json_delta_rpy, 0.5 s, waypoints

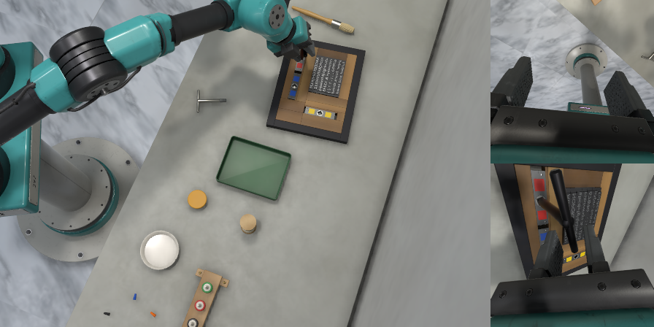R 879 53 923, 53 -3 -85, 85 -5 53, 30. L 683 311 1093, 0 0 -100, 0 -100 0, 94. Camera 702 -561 1952, 0 31 -95, 99 -11 -3

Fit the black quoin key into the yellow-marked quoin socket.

{"right": {"position": {"x": 5.3, "y": -0.4, "z": -8.7}, "rotation": {"roll": 0.0, "pitch": -0.1, "yaw": 0.0}, "grip": 0.00}, "left": {"position": {"x": 0.1, "y": -0.1, "z": 0.0}}}
